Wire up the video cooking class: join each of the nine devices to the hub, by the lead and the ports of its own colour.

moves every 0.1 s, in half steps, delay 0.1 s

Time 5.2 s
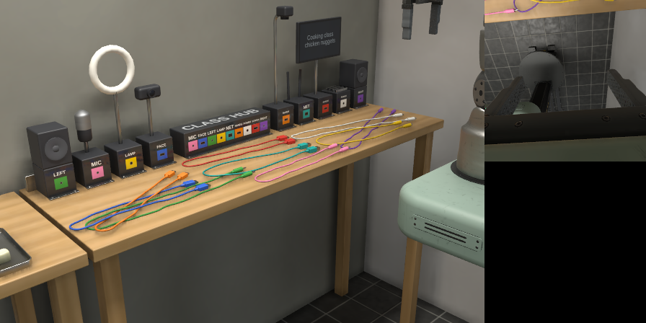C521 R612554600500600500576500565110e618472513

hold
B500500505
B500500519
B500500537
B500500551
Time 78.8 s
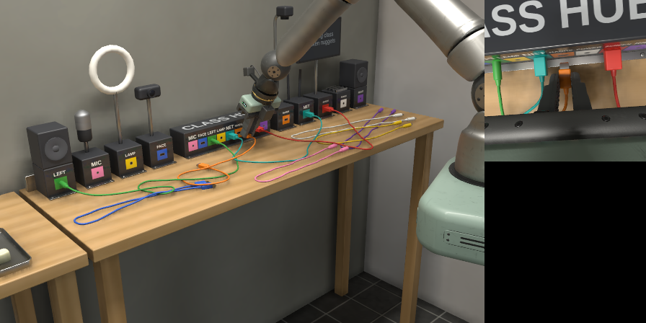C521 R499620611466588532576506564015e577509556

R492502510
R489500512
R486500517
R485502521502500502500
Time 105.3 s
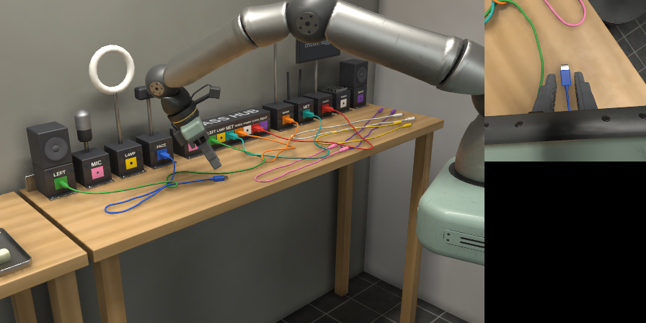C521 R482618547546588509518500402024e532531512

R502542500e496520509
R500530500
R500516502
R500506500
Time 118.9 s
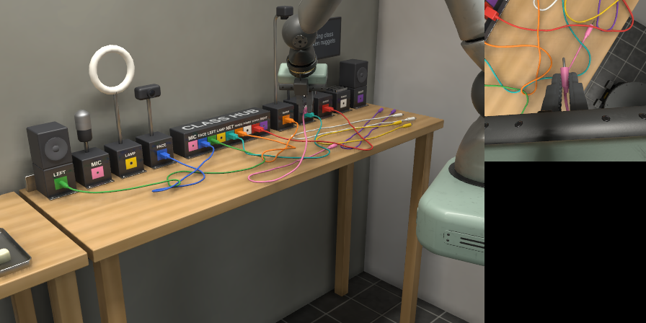C521 R535595576510588546598500479009e579480508

R417500494500464500500
R417500494500464500500
R417500496500464502500
R417502496498464502500
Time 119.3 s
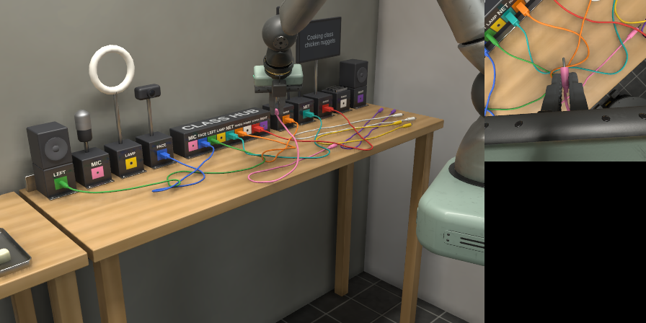C521 R514595574496588547600499510009e573484510

R417500496498464500500
R417502496500464500500
R416514501500464500500
R416526508500466502500
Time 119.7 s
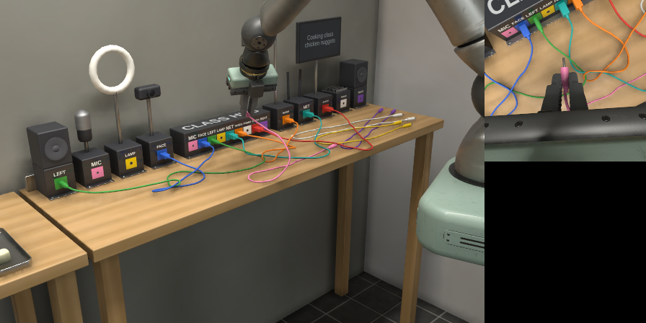C521 R498595573485589544594499533009e569487514

R426544518500472502500
R437556525500476502500
R444562528500480500500
R448562529500482500500
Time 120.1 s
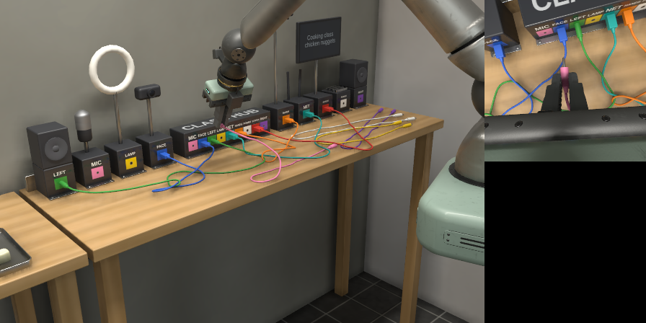C521 R480605577475589538584500555009e558500525

R457558525500486502500
R470552524500488502500
R480542516500492500500
R489530512502496500500e490524518
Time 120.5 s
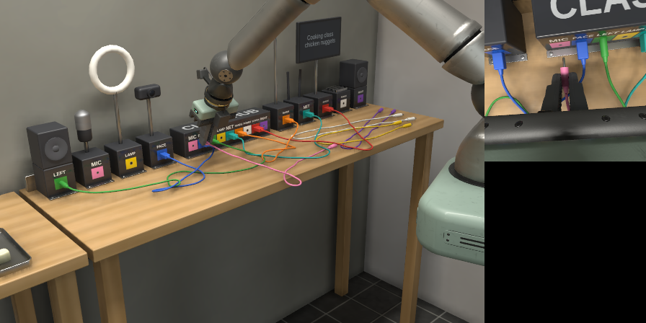C521 R471618583471589535577500563009e552510532

R497514505e497512512
R500504502e501504504
hold
hold
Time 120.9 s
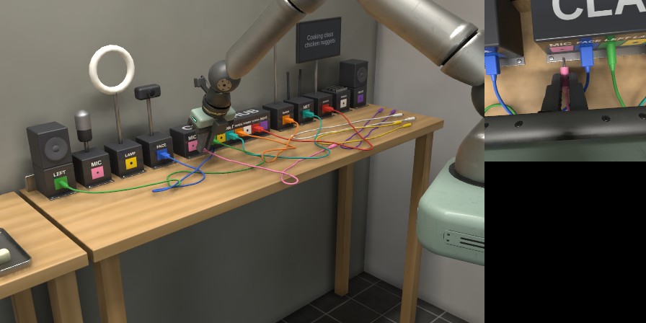C521 R470621584470589536577500564009e552512533

hold
R497500505500498500500
R493500511
R493500513
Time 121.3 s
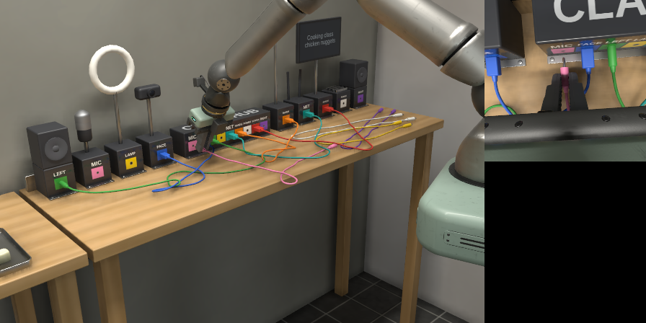C521 R470621584470589535576500565009e552512534

R492500510
R490500510
R489500512
R489500514
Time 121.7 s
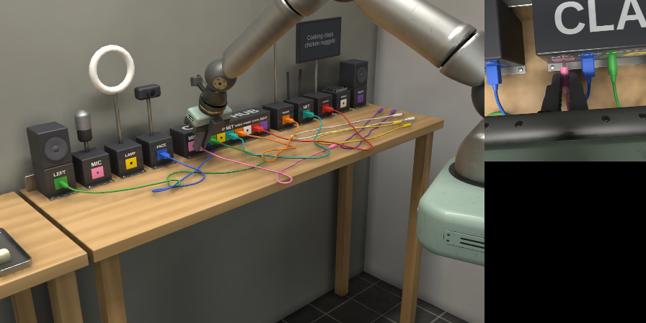C521 R468621587471589535576500565009e552514536

R487500520502500502500
R487500522
R485500523503500505500
R488500518
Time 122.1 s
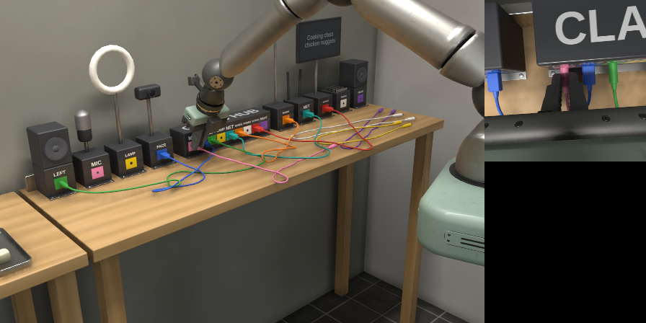C521 R466621588471589534576500565009e551517538

hold
hold
R493500513503500503500
R496500507
R499500504
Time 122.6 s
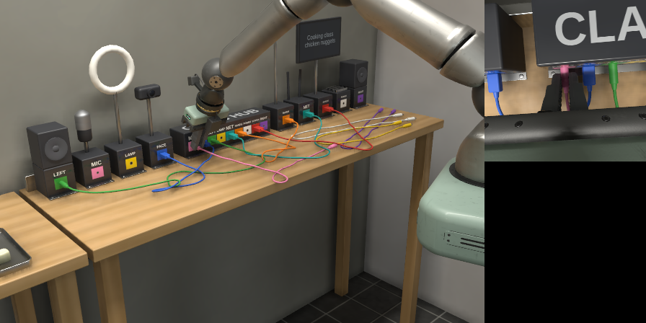C521 R466621588470589534576500565009e551517538

R500500500502500500500
hold
R502500500
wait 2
R502500500500500500510
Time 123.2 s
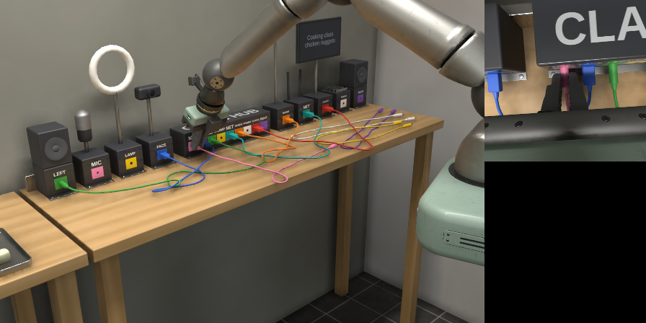C521 R466621588470589535576500565009e551516537

R502500500500500500507
hold
hold
R503488495
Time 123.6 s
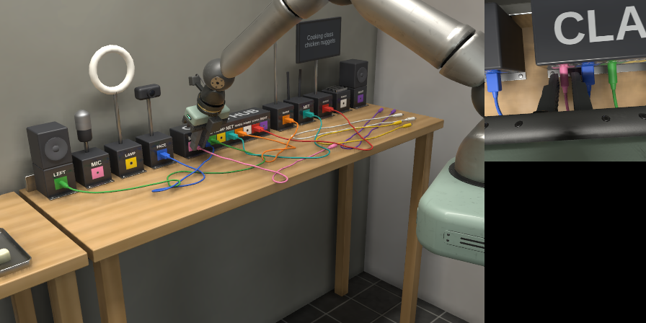C521 R467621588470589535576500565016e551516537

R511468488
R523460487500510500500
R540464495500524500500
R555476502502532500500
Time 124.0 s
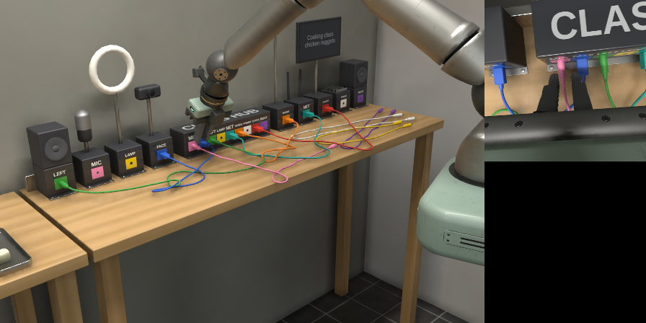C521 R471614587472589537580500561016e554511535

R566484507502536500500
R574490508502538500500
R582496510502538500500
R588500512502538500500
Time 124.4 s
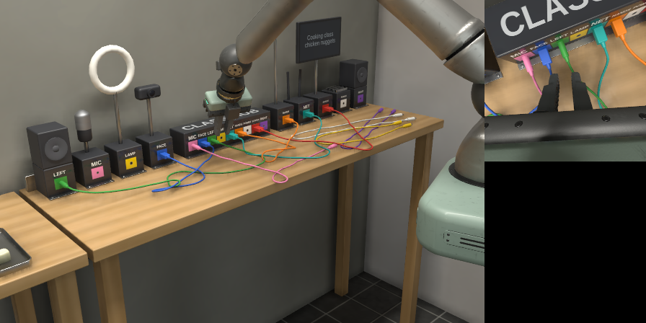C521 R486611588482588544593500537016e555503526

R588500512502538500500
R590500512502538498500
R590500510502538498500
R590500510502538498500
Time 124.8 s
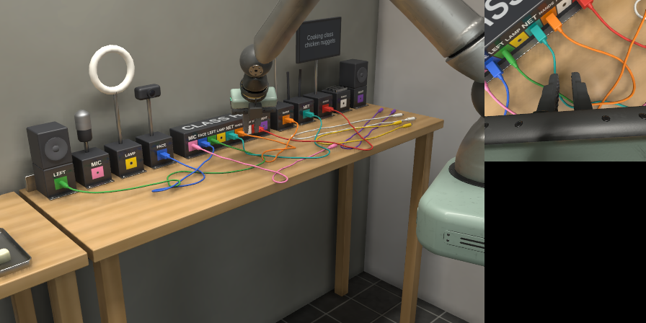C521 R505611591496587549600500509016e557498519

R590500512502538500500
R590500512502536500500
R590500512500536498500
R588500510500538498500
